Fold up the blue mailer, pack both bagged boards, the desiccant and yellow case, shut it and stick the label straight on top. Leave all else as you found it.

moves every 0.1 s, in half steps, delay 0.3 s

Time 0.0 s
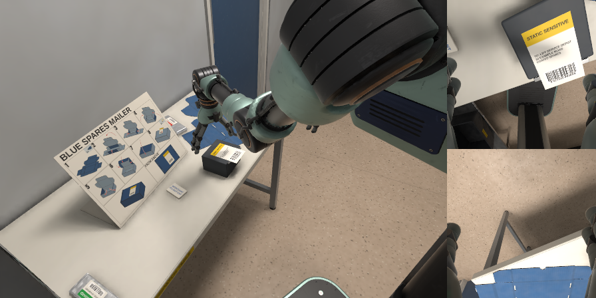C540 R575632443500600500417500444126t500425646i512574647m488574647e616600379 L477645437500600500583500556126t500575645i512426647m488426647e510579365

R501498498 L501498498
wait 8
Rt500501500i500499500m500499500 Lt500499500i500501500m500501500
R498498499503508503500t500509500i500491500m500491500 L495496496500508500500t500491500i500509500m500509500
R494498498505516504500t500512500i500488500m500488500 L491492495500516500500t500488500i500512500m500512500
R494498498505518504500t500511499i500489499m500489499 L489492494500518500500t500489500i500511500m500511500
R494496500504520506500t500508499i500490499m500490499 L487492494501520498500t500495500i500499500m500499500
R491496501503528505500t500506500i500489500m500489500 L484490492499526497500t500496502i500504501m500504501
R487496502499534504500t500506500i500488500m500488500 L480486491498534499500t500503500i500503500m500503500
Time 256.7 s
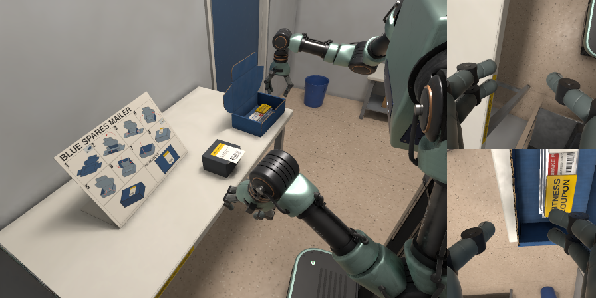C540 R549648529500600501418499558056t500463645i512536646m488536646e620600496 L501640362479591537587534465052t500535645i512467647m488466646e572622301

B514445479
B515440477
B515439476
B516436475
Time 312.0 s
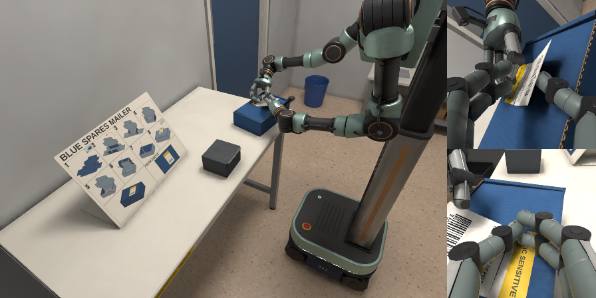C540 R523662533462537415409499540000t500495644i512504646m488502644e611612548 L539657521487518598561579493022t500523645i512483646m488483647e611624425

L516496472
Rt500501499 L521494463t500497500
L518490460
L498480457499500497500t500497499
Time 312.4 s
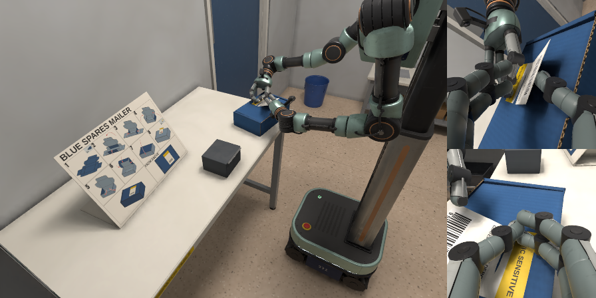C540 R523662533462536415408499540000t500494644i512503646m488501643e611613548 L540657519487518598561579493021t500521647i512483646m488483647e613623422

Rt500501500 L478474459498502493500
L475480475492506485500t500499499
L479488493487510475500
L482494502484512471500
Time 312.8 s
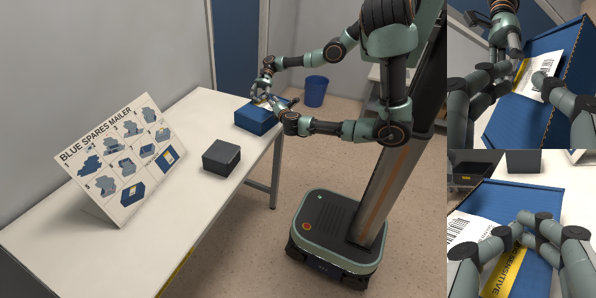C540 R523662533462537415409499540000t500494644i512503646m488502644e611612548 L540652509490520597564577491018t500518646i512483646m488483647e612622412

L484496505482512471500
L485498506482512471500
L485498506482512471500
L485498506482512471500
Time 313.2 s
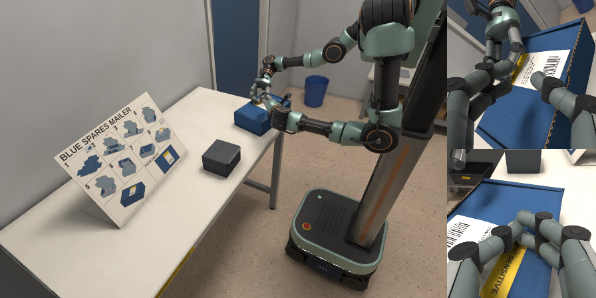C540 R523662533462537415408499540000t500494644i512503646m488502644e611612548 L536651509502531595575562478018t500518646i512483646m488483647e601624410

L485498506482512471500
L485498506482512471500
L485498506482512471500
L485498506482512471500
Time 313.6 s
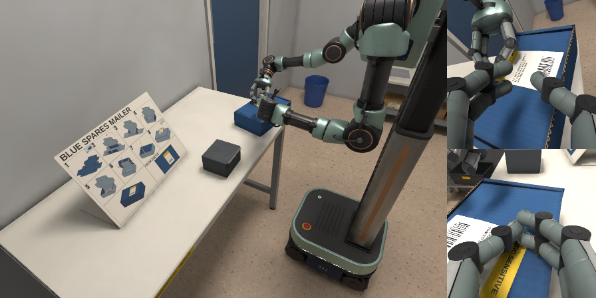C540 R523662533462537415408499540000t500494644i512503646m488502643e611612548 L533651510520542588585537463018t500518646i512483646m488483647e590625415

Rt500500499 L485496506482512471500
L487496506485512470500
Rm500505503 L487498506486510472500
L492498504491506484500
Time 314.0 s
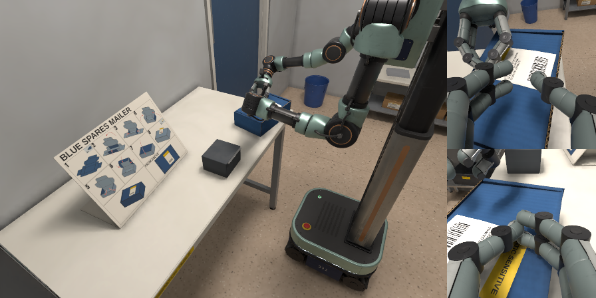C540 R523662533462537415409499540000t500494644i512503646m488502643e611612548 L531651511536547581587515453018t500518646i512483646m488483647e577625422

Rt500501500
Rm500506503
hold
L500500500
